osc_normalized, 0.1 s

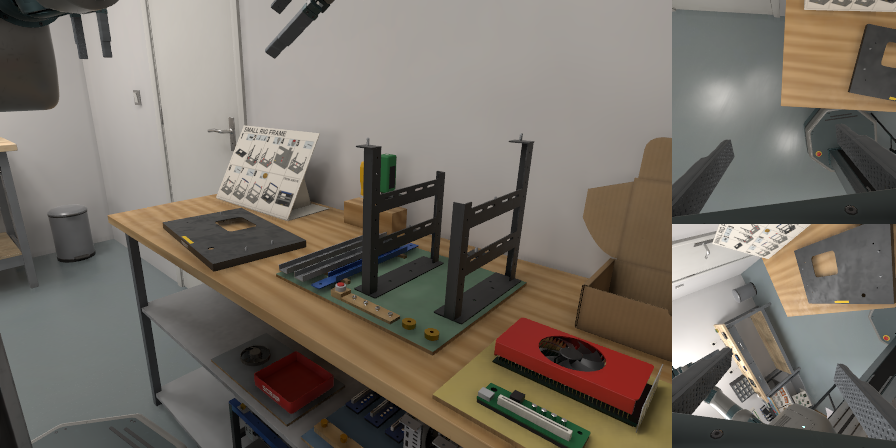R 431 -373 1326, 4 84 -55, -62 -41 -67, 128. L 472 398 1307, 0 0 -100, 0 -100 0, 128. Base. Camera -280 -995 1219, 79 53 -31, 56 -83 0

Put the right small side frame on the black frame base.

[0.007, -0.103, -0.043, -0.137, -0.073, 0.098, -1.00, 0.000, 0.000, 0.000, 0.000, 0.000, 0.000, -1.00, 0.000, 0.000, 0.000]
